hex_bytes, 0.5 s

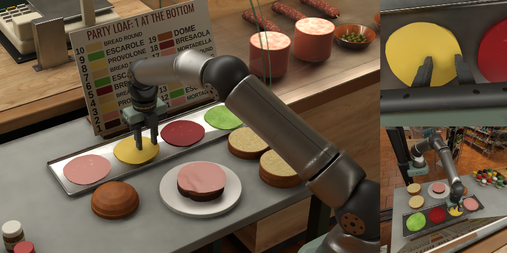R -130 1048 1408, -1 100 0, 85 0 53, 36. Camera 1070, -1 58 82, 100 1 0

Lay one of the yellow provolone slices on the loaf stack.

8008008007FF8007FEB37
